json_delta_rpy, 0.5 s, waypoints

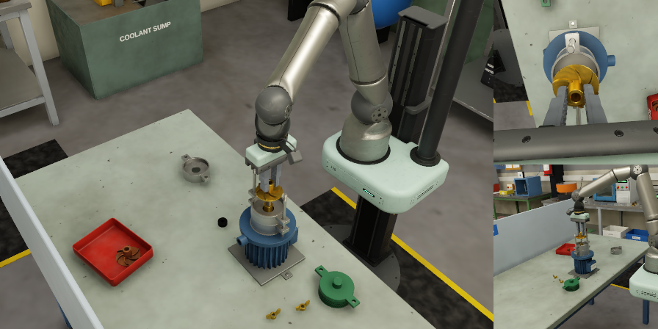R 496 66 264, 0 0 -100, 100 -6 0, 20. Base. Camera 1121 710 1117, -49 -57 -66, -76 65 1

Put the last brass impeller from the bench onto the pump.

{"arm": {"position": {"x": 0.5, "y": -0.5, "z": -5.2}, "grip": 0.00}, "base": {"forward": 0.0, "left": -0.1, "turn_left": 0.0}}
